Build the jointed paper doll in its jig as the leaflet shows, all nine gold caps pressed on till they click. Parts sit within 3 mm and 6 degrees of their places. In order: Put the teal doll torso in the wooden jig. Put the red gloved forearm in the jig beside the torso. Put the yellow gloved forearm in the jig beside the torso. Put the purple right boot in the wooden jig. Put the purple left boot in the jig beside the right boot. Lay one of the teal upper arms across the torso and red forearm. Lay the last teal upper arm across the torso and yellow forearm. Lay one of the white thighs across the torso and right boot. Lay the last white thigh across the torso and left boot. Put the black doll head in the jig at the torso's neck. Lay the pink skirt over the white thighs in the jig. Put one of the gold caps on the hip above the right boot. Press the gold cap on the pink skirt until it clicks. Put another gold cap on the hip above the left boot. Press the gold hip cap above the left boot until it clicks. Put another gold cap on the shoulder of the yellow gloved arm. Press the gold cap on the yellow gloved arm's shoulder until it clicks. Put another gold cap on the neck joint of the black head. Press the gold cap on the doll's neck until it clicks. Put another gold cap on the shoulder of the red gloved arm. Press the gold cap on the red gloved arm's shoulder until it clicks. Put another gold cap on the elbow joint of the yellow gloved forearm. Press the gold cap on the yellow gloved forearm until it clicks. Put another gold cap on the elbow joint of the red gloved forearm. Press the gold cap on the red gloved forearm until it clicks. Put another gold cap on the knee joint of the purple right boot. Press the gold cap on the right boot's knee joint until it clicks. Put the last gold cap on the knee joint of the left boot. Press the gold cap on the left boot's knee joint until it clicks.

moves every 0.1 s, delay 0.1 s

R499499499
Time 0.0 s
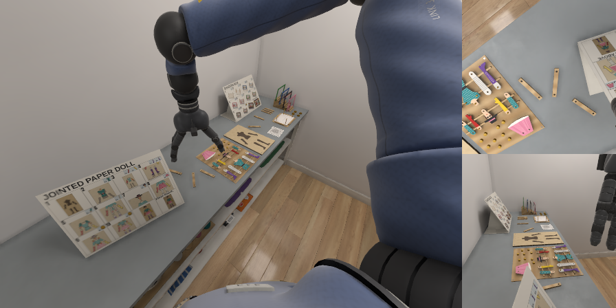C544 R466602356500600500402500478152t500408677i515590678m485590678e569486363

B502496503
B508486510
B515475518
B521465525
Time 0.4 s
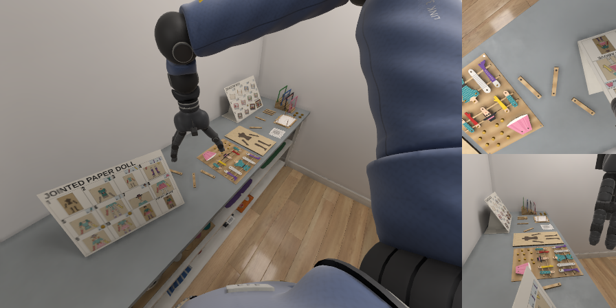C544 R466601357500600500402500478152t500408677i515590678m485590678e571486365

B525459530
R501499499 B525459531
B522463527
B518471521
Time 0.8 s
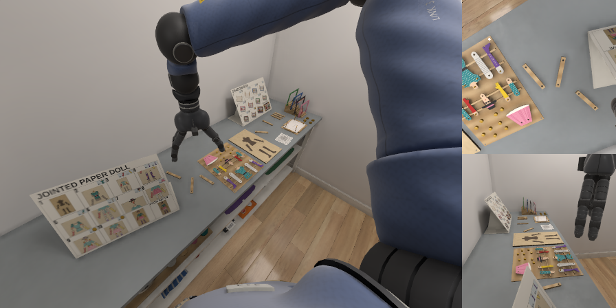C544 R465602356499600499402499479152t500408677i515590678m485590678e568486363

B511482513
hold
hold
hold
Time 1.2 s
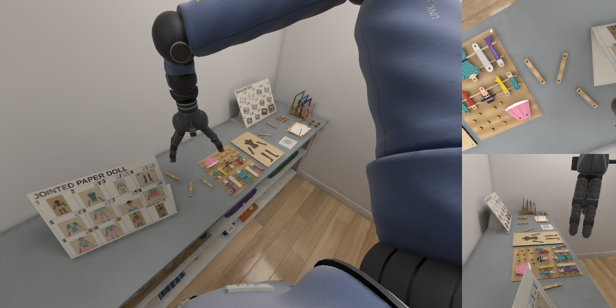C544 R465601355500600500402500478152t500408677i515590678m485590678e568486363

hold
hold
R500499500
hold
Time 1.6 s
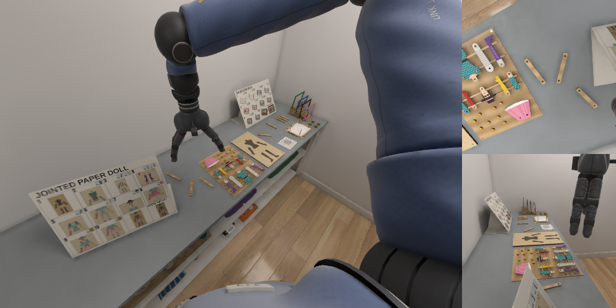C544 R466602356500600500402500478152t500408677i515590678m485590678e570486364

hold
hold
hold
hold
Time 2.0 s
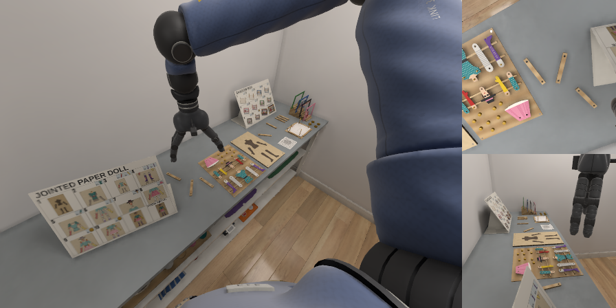C544 R466601356500600500402500478152t500408677i515590678m485590678e569486364

hold
hold
hold
R507498503500499500500t500507500i500493500m500493500
R516496509500497500500t500512500i500488500m500488500
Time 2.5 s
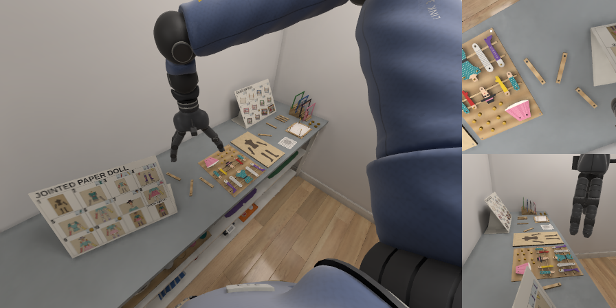C544 R466601356500600500402500478152t500409677i515590678m485590678e571486363

R532496518500494500500t500511500i500489500m500489500
R545497525500491499500t500509499i500490499m500490499e546503492
R550500528500489500500t500507499i500489499m500489499e549504489
R549504529501489500500t500506500i500489500m500489500e546504488
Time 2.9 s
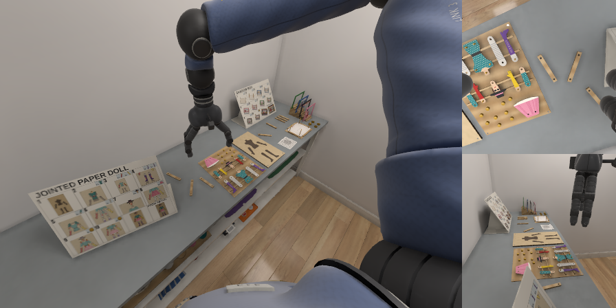C544 R479601364500600499405499470132t500422677i515576678m485576678e584487361

R548511528501489499500t500506500i500488500m500488500e538497484
R546517526501489499500t500507500i500495500m500495500e536507489
R542525524501489499500t500508500i500495500m500495500e535523498
R539535523501489499500t500508500e530529502
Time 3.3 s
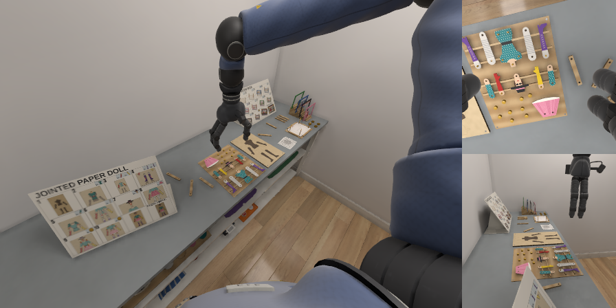C544 R500605376499600499411499454111t500430677i515563678m485563678e602488355

R532543518501489499500t500503501i500493500m500493500e521529505
R523548513501489499500t500499500i500499500m500499500e514529508
R514549507501490500500t500501500i500498500m500498500e506529510
R508545503501491500500t500503499i500502500m500502500e503526510
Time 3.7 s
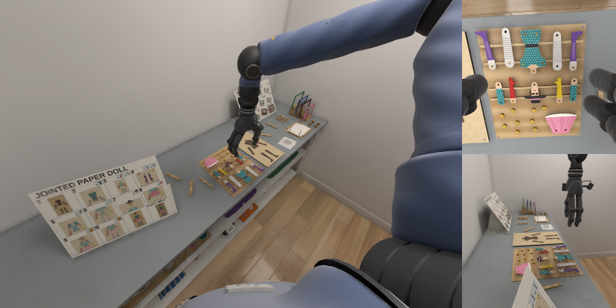C544 R514624385500600499420499440101t500435677i515559678m485559678e611500357

R503533500501494500500
R500520499
R499509498
hold
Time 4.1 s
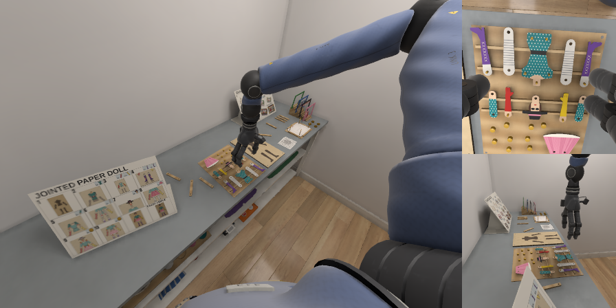C544 R517640386500600499426500432099t500438676i515560678m485560678e611509361

hold
R499498499
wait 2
R499498499
R498497498
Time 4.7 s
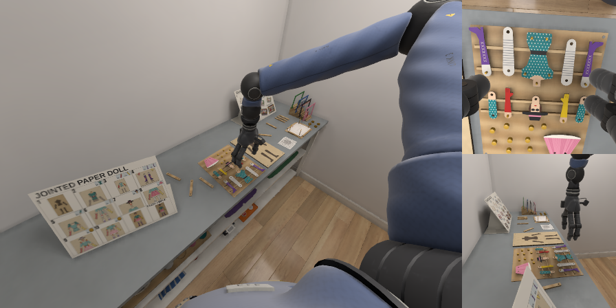C544 R517640386500600500426500433099t500438676i515560678m485560678e611509361

hold
hold
hold
R501501498t500508500i500492500m500492500
R502506498t500512500i500488500m500488500
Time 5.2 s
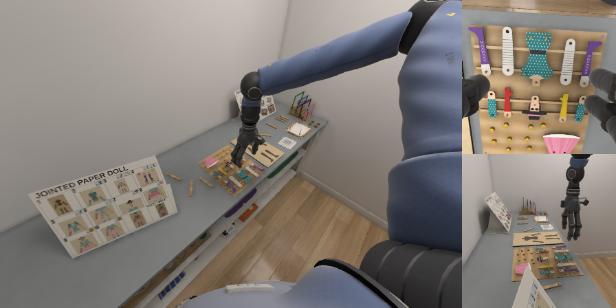C544 R517640386500600500426500433099t500439676i515560678m485560678e611509361

R502523498i500488500m500488500
R502540498t500507500i500488493m500488493e497525510
R501549498t500509493i500488487m500488487e494529512
R500549498t500511487i500487484m500487484e495532512
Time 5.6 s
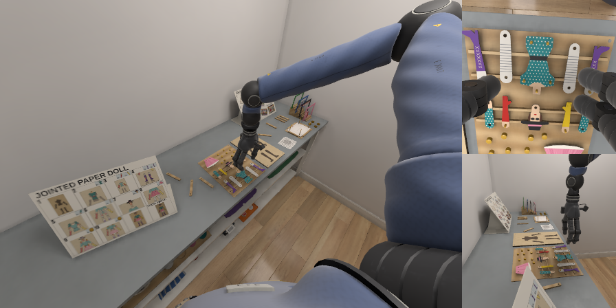C544 R518650386500600500426500433074t500450676i515546677m485546677e610515364

R499545498t500512484i500496493m500496493e501544511
R500539498t500505492i500497494m500497494e504544508
R500528498t500500498e501529505
R499517498e499517503
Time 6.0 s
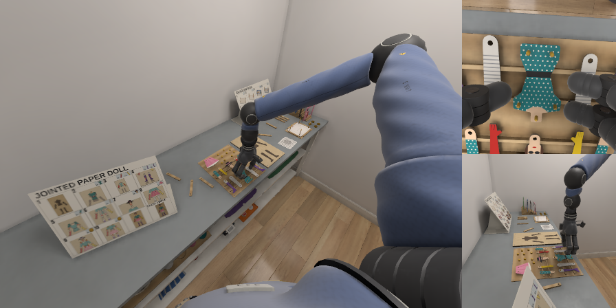C544 R518672385500600499426500433049t500463661i515535662m485535662e609533368

R499507498t500500497
Rt500502500i500499500m500499500
Ri500497499m500497499
Rt500502498i500500501m500500501
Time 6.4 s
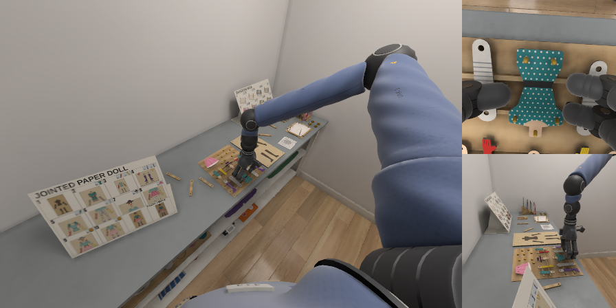C544 R518675385500600500426500433048t500463660i515534660m485534660e609535369

Ri500501500m500501500
Rt500501498
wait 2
R499500499
R499502500e503511500
R498503500e505516500
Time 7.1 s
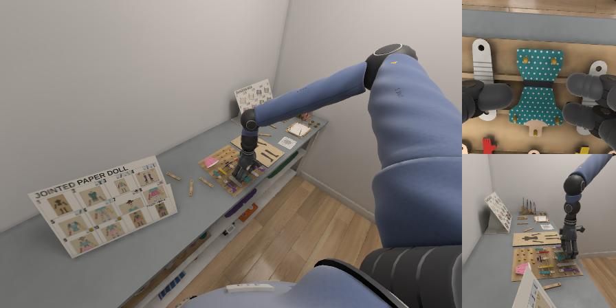C544 R518676385500600500426500433046t500465659i515534660m485534660e609536369

R499503500e504516500
R500503499e503513500
R500503498e502509500
R499503498e502506500
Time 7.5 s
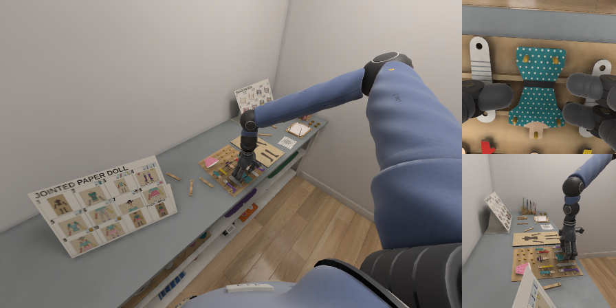C544 R518677386500600500426500433046t500465659i515534660m485534660e610540369

R499502499
R499502499
R499503499
R500503499
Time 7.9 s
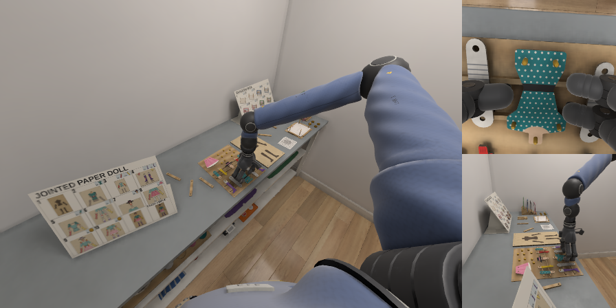C544 R518679386500600500426500433046t500465659i515534660m485534660e610542369

R500502499
R499502499
R499502499
R499501499
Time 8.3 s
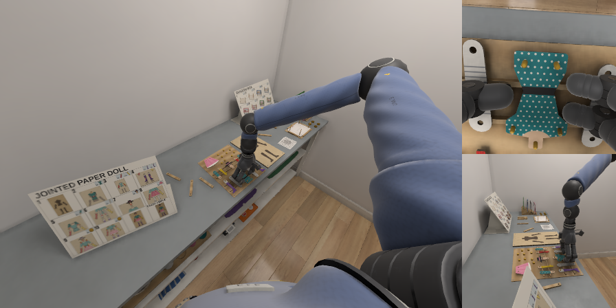C544 R518681386500600500426500433046t500465659i515534660m485534660e610543369

R499498499
hold
hold
R500499499
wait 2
Rt500501500i500498500m500498500
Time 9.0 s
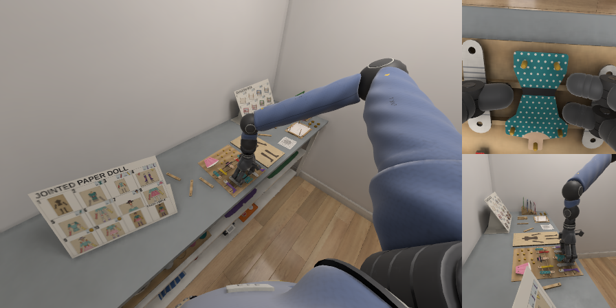C544 R518681386500600500426500433046t500465659i515534660m485534660e610543369

Rt500503500i500495500m500495500
hold
Rt500506500i500495500m500495500
Rt500505500i500495500m500495500
Rt500504500i500495500m500495500
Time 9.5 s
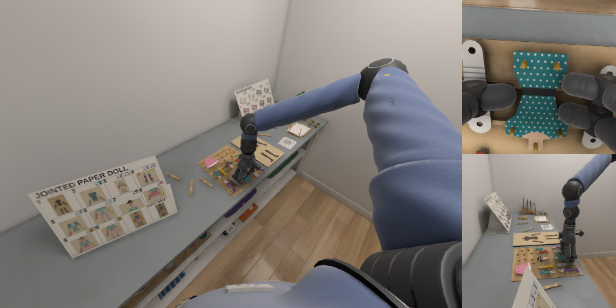C544 R518681386500600500426500433036t500470659i515528660m485528660e610543369

Rt500503500i500495500m500495500
Rt500498500i500501500m500495500
R499499499t500500499i500499499m500500499
Rm500500499
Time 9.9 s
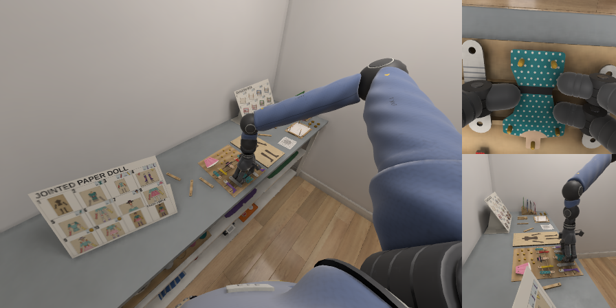C544 R518681386500600500426500433031t500471659i515526660m485524660e610543369

Rt500503499i500497499m500499499
R499494499
R500488500
R502486510i500498500m500499500
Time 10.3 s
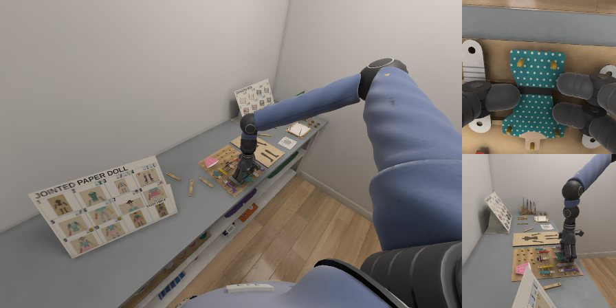C544 R518680386500600500426500433031t500471659i515525660m485524659e610543369

R505488522
R509490539
R512493553500499499500e497494501
R513495559e493495503
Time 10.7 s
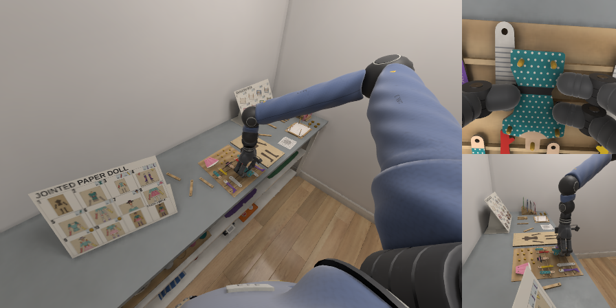C544 R521675399500600500426500433031t500471659i515525660m485524660e611540369

R513496559e489500505
R514498559t500503499i500497499m500498499e487502506
R514499559i500496499m500497499e485504507
R514500559t500504499e480507509
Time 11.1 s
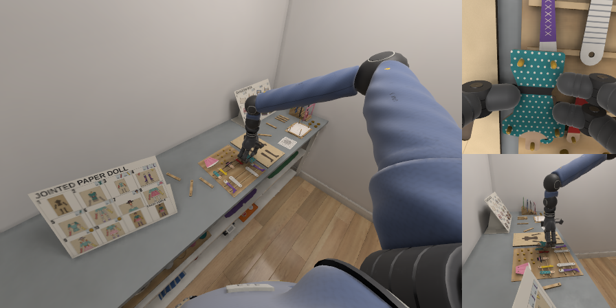C544 R527675425500600499427499432031t500471659i515525660m485524660e605539371

R515501559e477509510
R513503555e473511511
R511504550t500504498e471511511
R508506536
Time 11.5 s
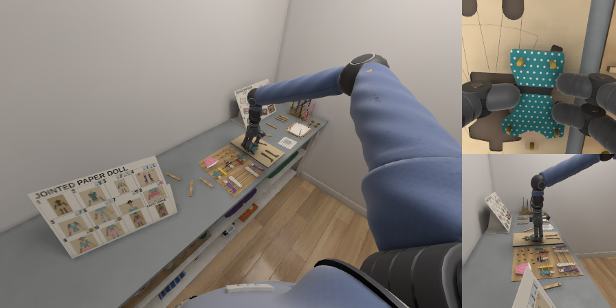C544 R533676447500600499427499432030t500471659i515525660m485523660e597542374

R505506522
R502504509
Ri500497499m500498500
Rt500503498
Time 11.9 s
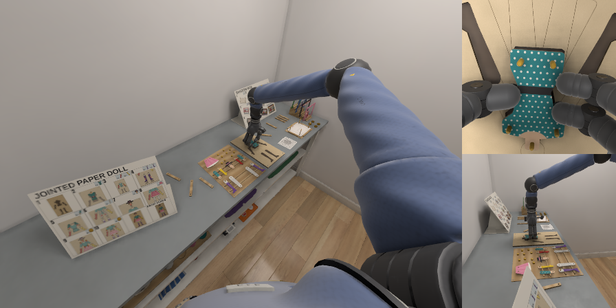C544 R536679459500600499427499432030t500471659i515525660m485523660e591545376

R499498499m500499500
hold
R499501498
R499504497
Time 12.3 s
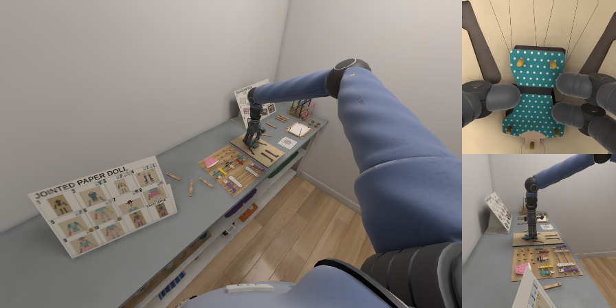C544 R536679459500600500427500432030t500471659i515525660m485523660e591545377

R499505498
R499503499
R499501499
hold
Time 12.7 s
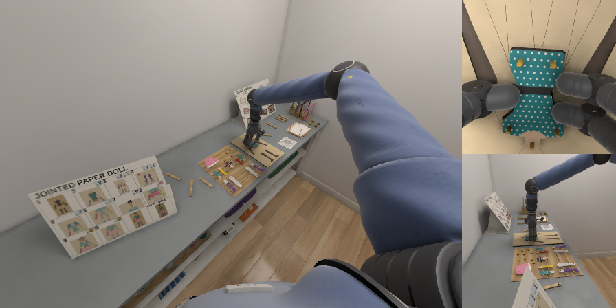C544 R536681459500600500427500432030t500471659i515525660m485523660e590546377

hold
hold
hold
R500498498
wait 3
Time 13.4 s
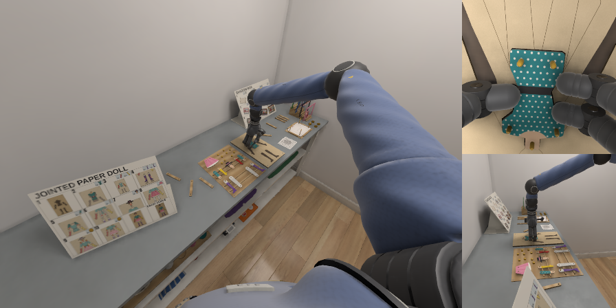C544 R536681459500600500427500432030t500471659i515525660m485523660e591546377

Rt500502499i500499499
Rt500501500i500499500m500499500
Rt500499500i500501500m500501500
Rt500497500i500503500m500503500
Rt500495500i500504500m500505500
Rt500494500i500507500m500508500
Rt500497500
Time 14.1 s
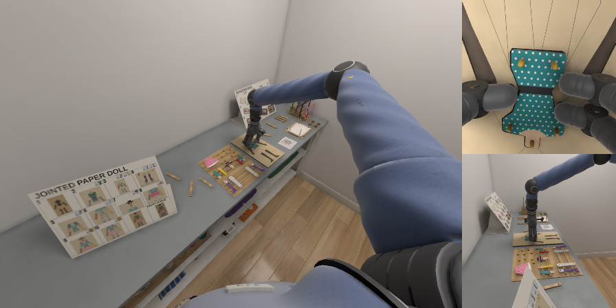C544 R536681459500600500427500432037t500468659i515528660m485527660e591546377

hold
Rm500503500
hold
Rm500502500
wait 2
R500492499t500505500i500493500m500494500
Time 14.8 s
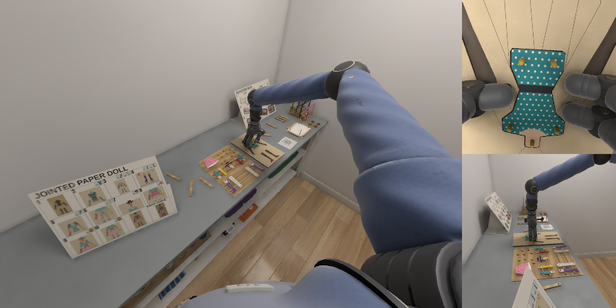C544 R536681459500600500427500432045t500465659i515532660m485533660e591546377

R499485498t500510500i500488500m500488500
R494482491500501500500t500512500m500488500
R489484480t500501499i500500499m500500499
R482487469500502500500t500502498i500500499m500500499
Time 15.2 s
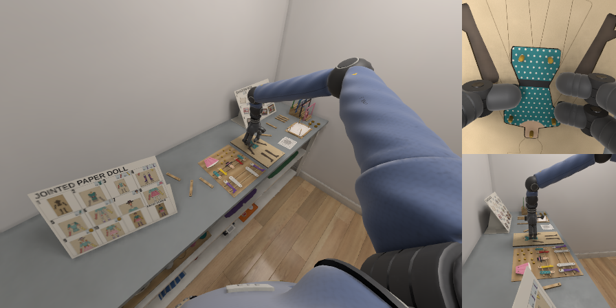C544 R534676456500600500426500433024t500476659i515522660m485523660e593543375

R477490460500503500500t500501500i500498500m500497500
R474493455499503500500m500496501e505497498
R473496454499503500500t500500501i500501501m500500501e502497499
R473499454499503500500t500502499i500499499m500499499e503500499
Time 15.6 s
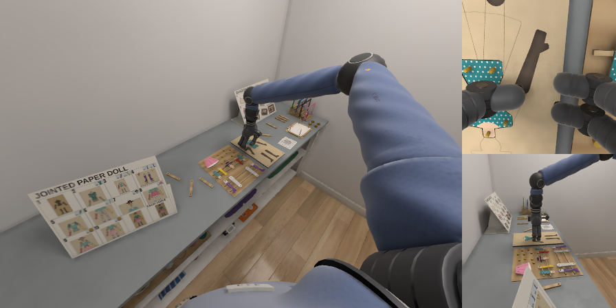C544 R524672439500600500423500436023t500476659i515521660m485522660e598539374

R474501455499503500500t500502500i500499500m500498500
R476504459499503500500t500501499
R479506464500502501500t500503498i500496499m500497499
R485507474500501501500t500499500i500501500m500501500
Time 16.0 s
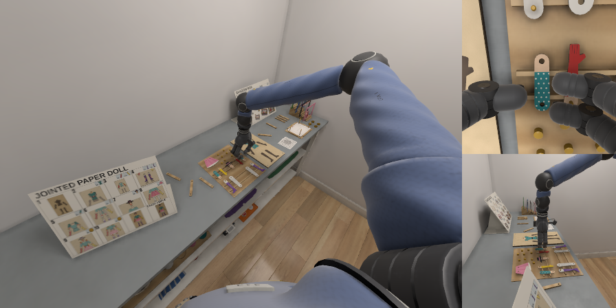C544 R515674423501600500421501439020t500478658i515521660m485520660e598540374

R491507485t500501500i500499500m500499500
R495504493499500500500t500500502i500501501m500501501
hold
hold
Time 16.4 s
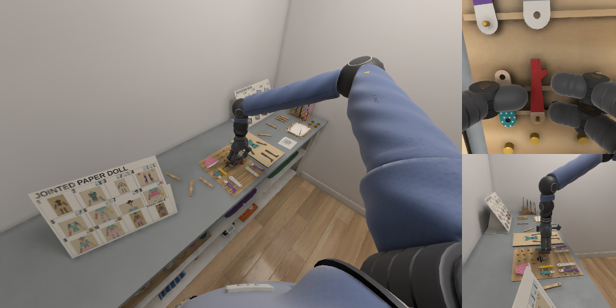C544 R510677416500600500420500440019t500478658i515520660m485520660e597543375

hold
R500500499
R500502499
R500503499
